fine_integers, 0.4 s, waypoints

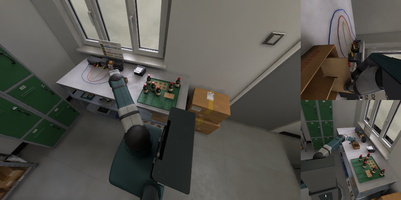R 605 -619 841, -1 -67 -74, 98 -16 13, 0, tips 15 46 124, 16 61 125, 7 45 64. Base. Head -72 54. Camera -37 104 1606, 18 -55 -81, -95 -32 0
60549,-61892,84106,19501,15796,-6224,0,1451,4617,12376,1558,6053,12472,690,4453,6351,0,0,0,-12485,9495

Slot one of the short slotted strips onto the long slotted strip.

60545,-61923,82498,19504,15768,-6248,0,1579,5023,12210,1673,5587,12348,687,4459,6374,-26,0,-4,-12485,9494
